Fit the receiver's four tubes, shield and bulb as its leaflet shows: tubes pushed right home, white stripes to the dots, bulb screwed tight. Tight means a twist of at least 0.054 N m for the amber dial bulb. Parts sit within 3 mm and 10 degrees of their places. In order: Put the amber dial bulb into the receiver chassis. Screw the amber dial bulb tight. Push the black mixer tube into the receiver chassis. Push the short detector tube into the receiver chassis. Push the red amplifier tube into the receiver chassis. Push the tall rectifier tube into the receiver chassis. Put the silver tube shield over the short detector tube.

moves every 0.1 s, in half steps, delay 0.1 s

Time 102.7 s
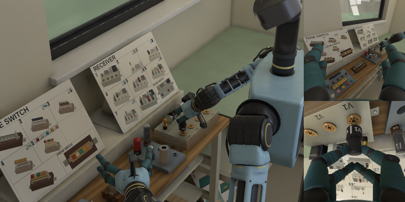C531 R530779680458571556420500440018t518484630i519518631m481505626r481495626e618719683 L485707515476507597597502524112t519566631i519434631m481434631r481566631e560745479

R504500500500504502500
R508504498498508504500
R508508498498508504500
R506510498
R504512498500502502500
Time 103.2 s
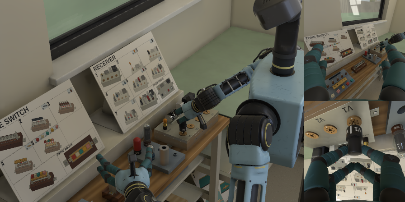C531 R530779679459571557418498443018t518484630i519518631m481505626r481495626e618720683 L485707515476507597597502524112t519566631i519434631m481434631r481566631e560745479

R502514498t501524489i499461476
R502514500
R502514500
R502514500
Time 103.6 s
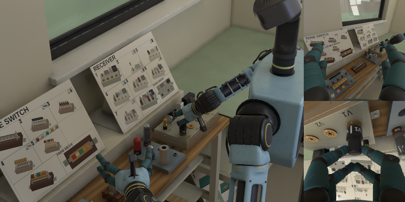C531 R530782679459570558418498443018t519484630i519518631m481505626r481495626e618721682 L485707515476507597597502524112t519566631i519434631m481434631r481566631e560745479

R502514498
R502512498
R504512500
R504516500
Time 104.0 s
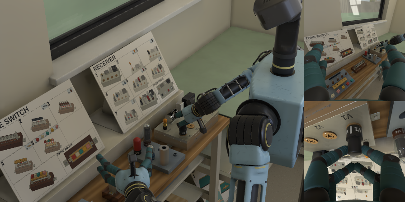C531 R530783679458570558418498443018t519484630i519518631m481505626r481495626e617722682 L485707515476507597597503524112t519566631i519434631m481434631r481566631e560745479

R504518500
R502522500
R502526502t500525488i500463478
R502528502
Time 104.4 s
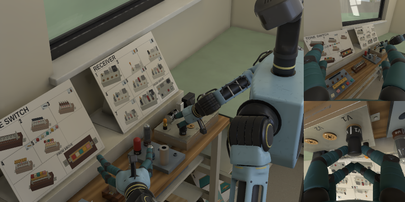C531 R530784679458570558418498443018t518484630i519518631m481505626r481495626e617722682 L486707514476507597597503524112t519566631i519434631m481434631r481566631e560745479

R502500502
hold
hold
R502502500
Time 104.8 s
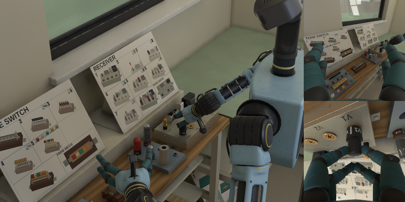C531 R530784679459570558418498443018t518484630i519518631m481505626r481495626e617722682 L485707515476507597597502524112t519566631i519434631m481434631r481566631e560745479

hold
hold
R504498498
R504496498
